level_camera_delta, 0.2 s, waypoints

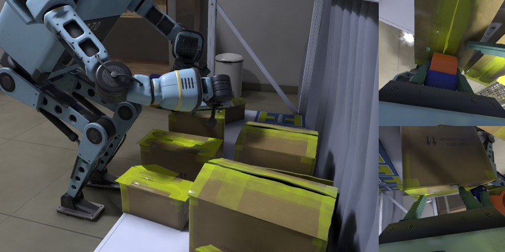R 59 402 1062, -16 62 77, -98 0 -20, 80. L -45 385 1109, -18 98 1, -12 -1 -99, 58. Base. Camera 899, 0 40 92, 100 0 0

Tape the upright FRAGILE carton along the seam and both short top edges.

R499508499499500500500 L490508502503500518491 B500500500
